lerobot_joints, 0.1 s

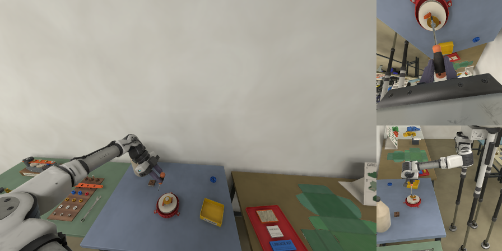R joints -74 103 103 95 -140 -80 -83, 670 128 227, -19 -58 -79, 96 -29 -2, 25. Torso joints 668. Base. Camera 261 -1 747, 87 -1 -49, -1 -100 0
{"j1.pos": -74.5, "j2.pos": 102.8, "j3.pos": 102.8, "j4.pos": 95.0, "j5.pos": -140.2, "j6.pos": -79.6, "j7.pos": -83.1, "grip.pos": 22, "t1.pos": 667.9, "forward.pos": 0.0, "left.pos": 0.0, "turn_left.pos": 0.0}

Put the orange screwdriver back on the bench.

{"j1.pos": -75.4, "j2.pos": 106.4, "j3.pos": 104.4, "j4.pos": 98.6, "j5.pos": -135.3, "j6.pos": -72.8, "j7.pos": -89.7, "grip.pos": 0, "t1.pos": 667.9, "forward.pos": -0.1, "left.pos": 0.1, "turn_left.pos": 0.0}
